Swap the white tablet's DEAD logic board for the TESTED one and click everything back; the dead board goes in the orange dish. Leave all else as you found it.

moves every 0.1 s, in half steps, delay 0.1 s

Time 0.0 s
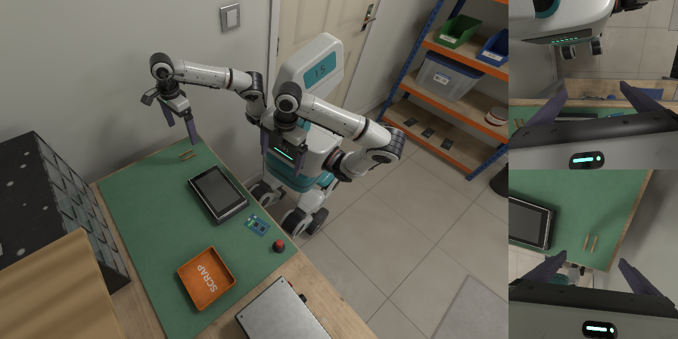C553 R431664415500600500426500568128e494628439 L519664380500600500574500432128e588624365

hold
R500498500 L500498500
R500492500e500492500 L500492500e500492500
R500482500e500482500 L500482500e500482500
R500474500e500472500 L500474500e500472500
R500468500e502466499 L500468500e500466500
R500462500e500462500 L500460500e500462500
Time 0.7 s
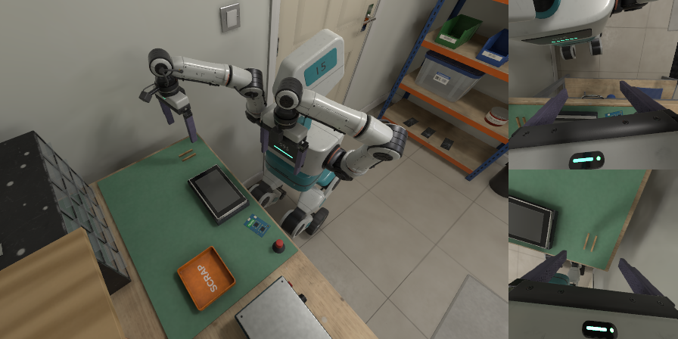C553 R431660415500600500426500568128e494624439 L519660380500600500574500432128e587620365

R500454500e496460501 L500454500e498460501
R500450500e494460502 L500450500e496458501
R500456500e498460501 L500456500e498460501
R500462500e500460500 L500462500e500460500
R500462500e500460500 L500462500e502460499
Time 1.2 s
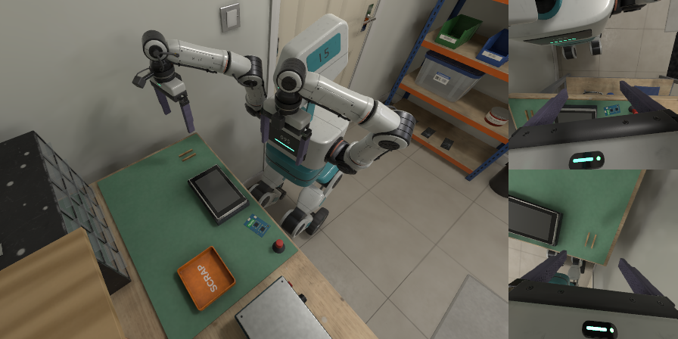C553 R431647415500600500426500568128e493613439 L519647380500600500574500432128e587609365

R500460500e500460500 L500460500e500460500
R500458500e498460501 L500458500e500460500
R500460500e500460500 L500460500e500460500
R500460500e500460500 L500460500e500460500
R500462500e502460499 L500462500e500460500
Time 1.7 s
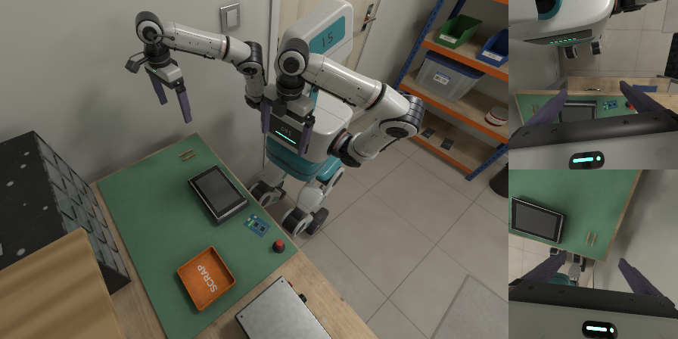C553 R431636415500600500426500568128e493602439 L519636380500600500574500432128e587598365

R500460500e500460500 L500460500e500460500
R500460500e500460500 L500460500e500460500
R500460500e500460500 L500462500e500460500
R500462500e502460499 L500464500e502460499
R500460500e500460500 L500460500e500460500
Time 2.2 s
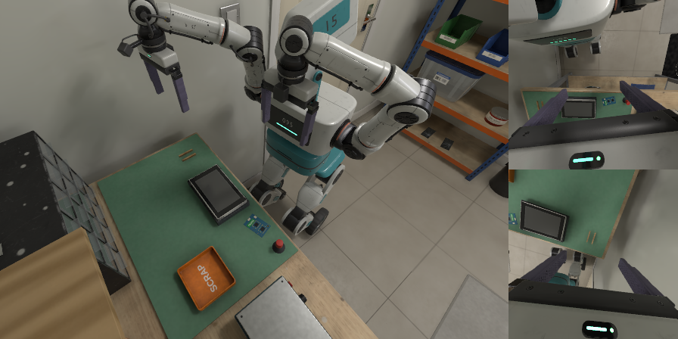C553 R431625415500600500426500568128e493591439 L519625380500600500574500432128e587587365

R500460500e500460500 L500460500e500460500
R500460500e500460500 L500460500e500460500
R500460500e500460500 L500458500e500460500
R500462500e502460499 L500460500e500460500
R500460500e500460500 L500460500e500460500
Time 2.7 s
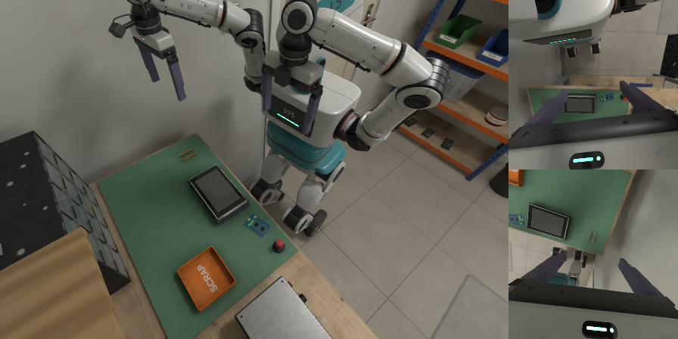C553 R431614415500600500426500568128e493580439 L519614380500600500574500432128e587576365

R500460500e500460500 L500460500e500460500
R500462500e500460500 L500462500e500460500
R500462500e500460500 L500462500e500460500
R500460500e500460500 L500460500e500460500
R500460500e499460498 L500460500e500460500
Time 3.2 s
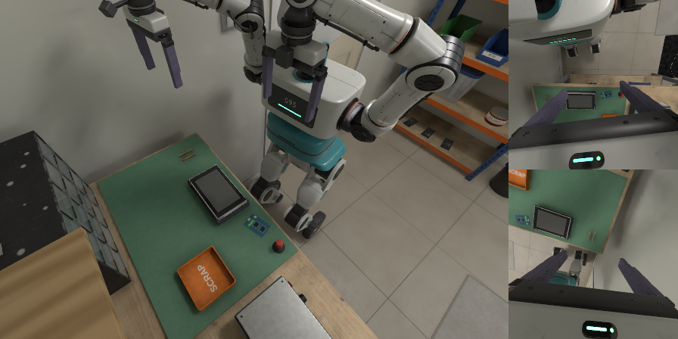C553 R431603415500600500426500568128e493569439 L519603380500600500574500432128e587564365

R500460500e499460498 L500460500e500460500
R500464500e502460499 L500464500e501460497
R500470500e506460498 L500470500e503462497
R500478500e506470498 L500480500e503470497
R500488500e504484499 L500488500e502484499
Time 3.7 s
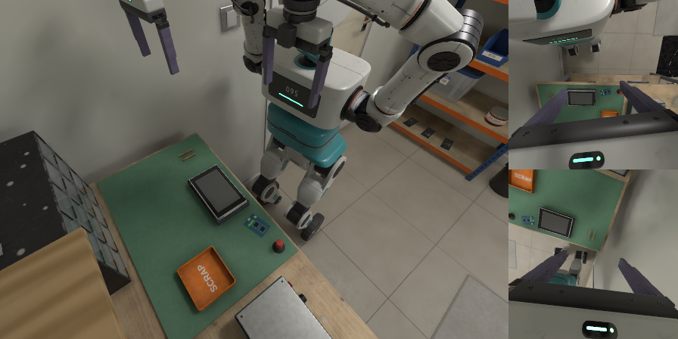C553 R431593415500600500426500568128e494558439 L519593380500600500574500432128e587553365

hold
hold
R500498500
hold
hold
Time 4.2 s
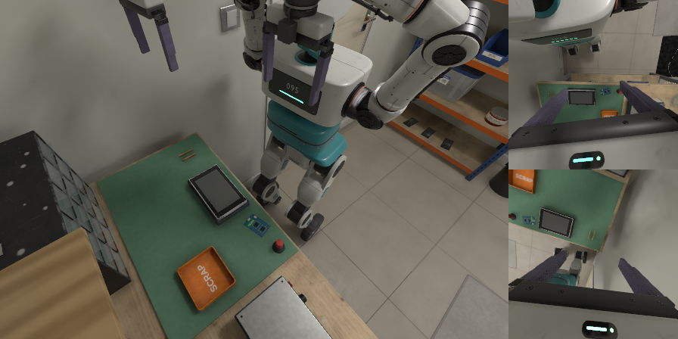C553 R431591415500600500426500568128e494556439 L519591380500600500574500432128e588551365

hold
Re498490513
Re496484527
Re496484531
Re493484530
Re494488525
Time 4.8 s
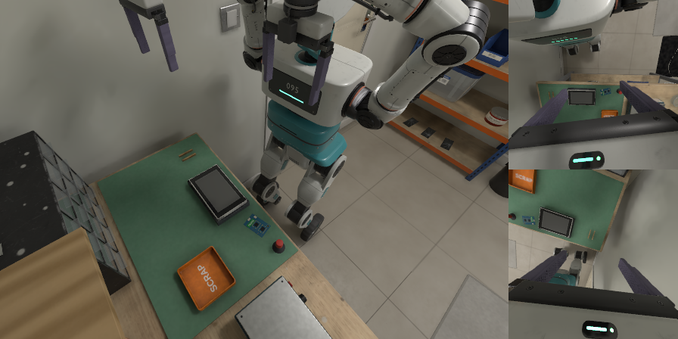C553 R431591415500600500426500568128e493553443 L519591380500600500574500432128e588551365

hold
hold
hold
B500500501
B500500505
B500500513
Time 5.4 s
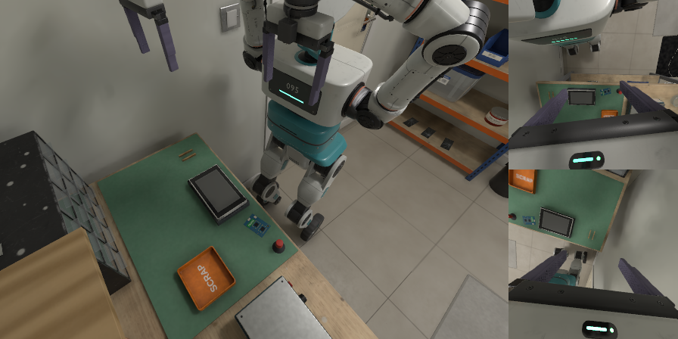C553 R431591415500600500426500567128e493552446 L519591380500600500574500433128e588551365

B500500521
R501500497 B500500528
B500500534
B500500541
L502500499 B500500548
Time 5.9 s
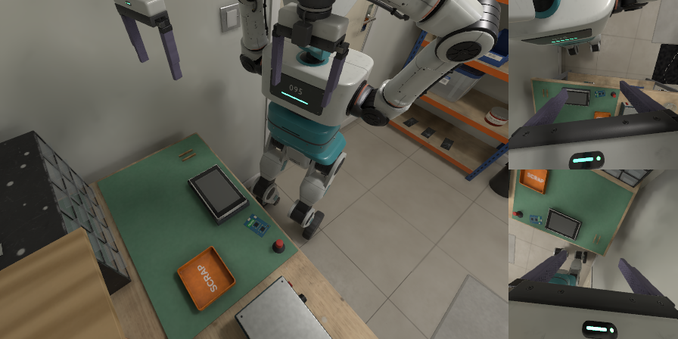C553 R435591402500600500420500560128e493552441 L526591377500600500580500440128e595551368

R501498497 B500500554
B500500559
B500500564
B500500568
B500500572
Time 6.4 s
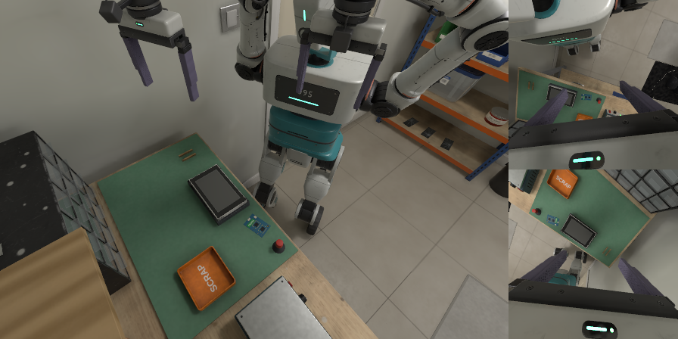C553 R448591376500600500408500540128e496552428 L543591373500600500592500460128e611551379

B500500576
B500500578
B500500580
B500500581
B500500582
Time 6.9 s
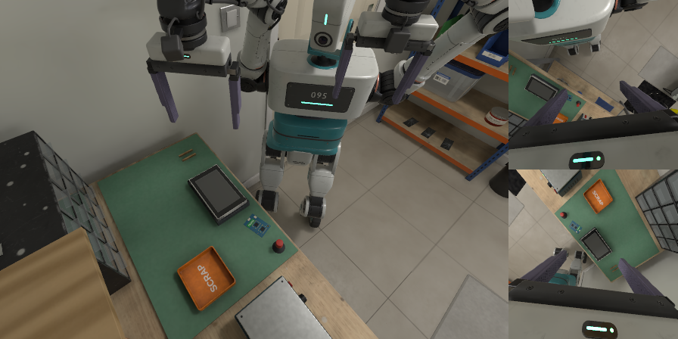C553 R474591349500600500401500511128e504552412 L566591373500600500599500489128e629551399

B500500582
B500500581
B500500579
R500500500 B500500577
B500500575
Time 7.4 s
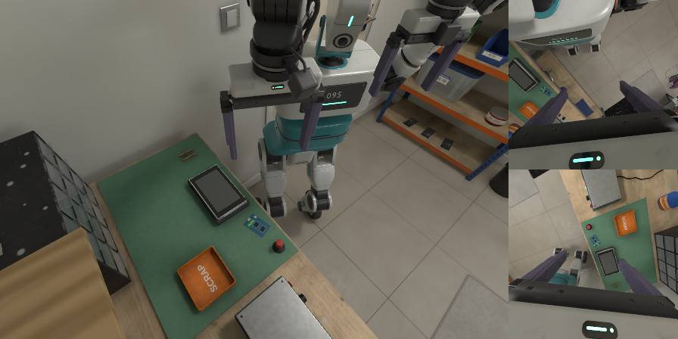C553 R509591329500600500402500480128e518552399 L589591381500600500598500520128e640551425

B500500571
B500500567
B500500562
B500500557
B500500551
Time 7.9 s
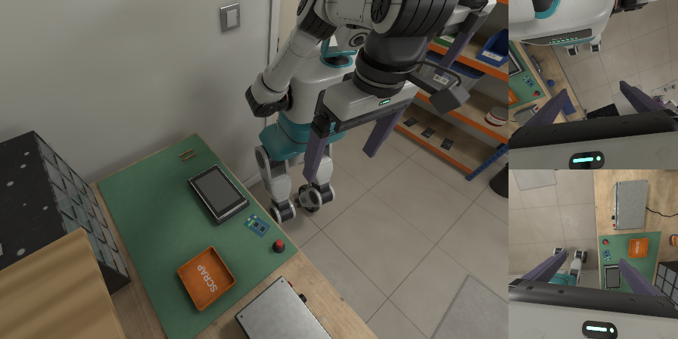C553 R541591322500600500411500455128e532552391 L605591392500600500589500545128e644551449

R498500501 B500500545
B500500539
B500500533
B500500525
B500500517
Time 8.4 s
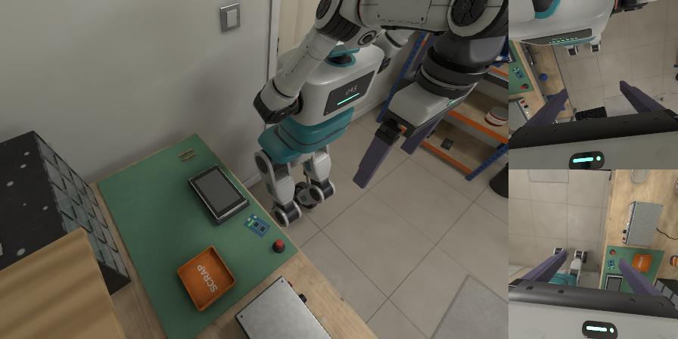C553 R561591322500600500419500442128e542552389 L613591401500600500581500558128e642551464

R497500499 L499500498 B500500510
B502500504
B512500500
B527500500
B541500500
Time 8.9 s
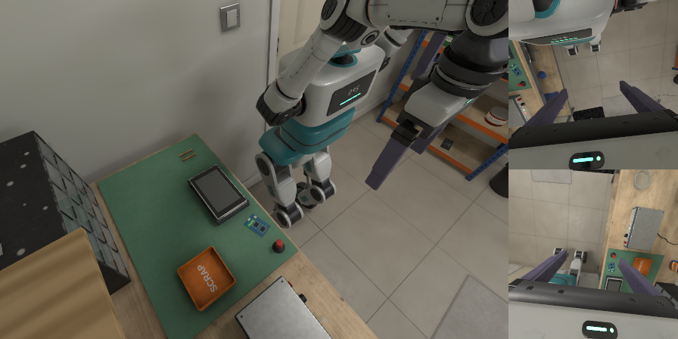C553 R565591320500600499420500440128e545552387 L615591400500600499580500560128e643551465

B550500500
B553500500
B548500500
B537500500
L497498503 B522500500
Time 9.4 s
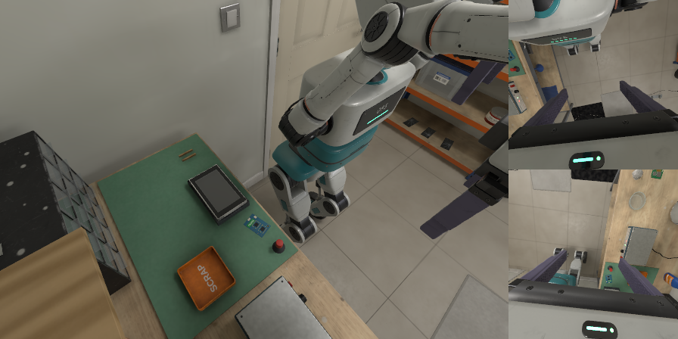C553 R582591297500600500420500440128e560552366 L632591378500600500580500560128e658551445

B507500499
B500500494
B499500486
B502500477
B504500469
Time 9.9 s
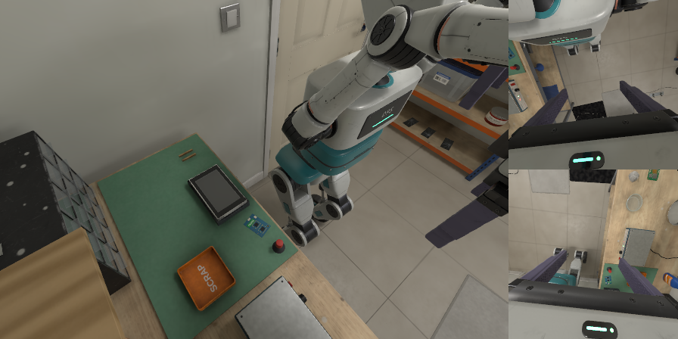C553 R580591295500600500418500442128e563552362 L633591374500600500582500558128e662551438

R497502499 B505500461
B506500454
L497500499 B507500447
B507499441
B507499436
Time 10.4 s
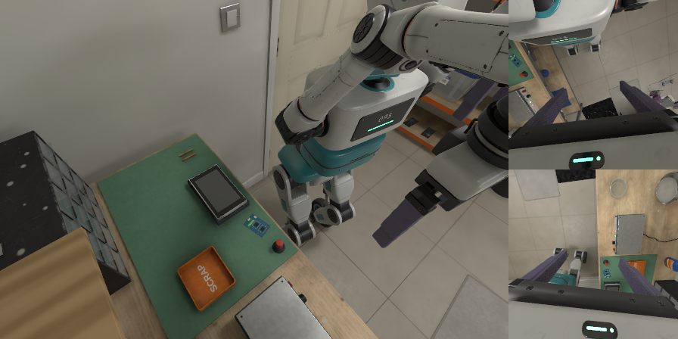C553 R559591293500600500410500457128e555552362 L625591362500600500590500543128e665551422

B508500431
R498498501 B509500427
B509499424
B509499422
B509499420
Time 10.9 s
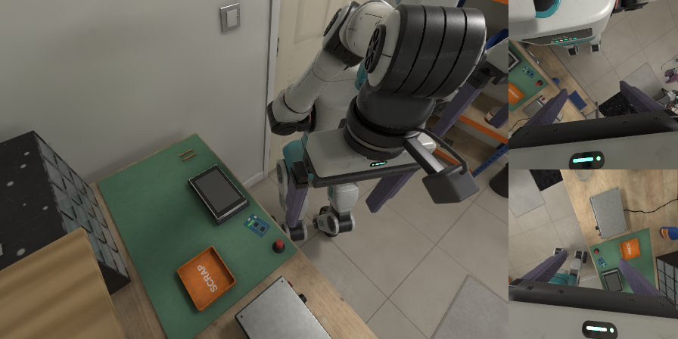C553 R527591297500600500401500484128e541552365 L609591345500600500599500516128e663551393

B509499419
B509499419
B509500421
B509500423
B509500426
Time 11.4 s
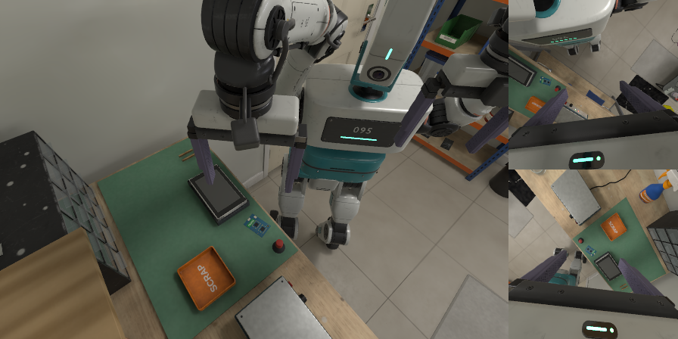C553 R493591313500600500401500515128e528552373 L586591334500600500599500485128e653551362

B509499429
B508499434
B507499440
B506500446
B505500452
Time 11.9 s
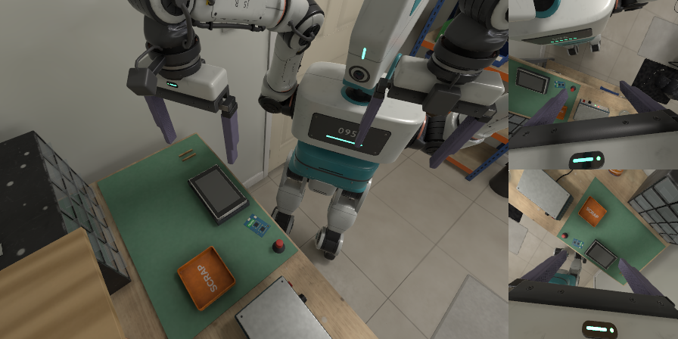C553 R470591333500600500408500539128e519552383 L565591329500600500592500461128e636551339

R502500499 B505500458
B504500466
B503500474
R502500499 B502500483
R501500497 L504500501 B501500491
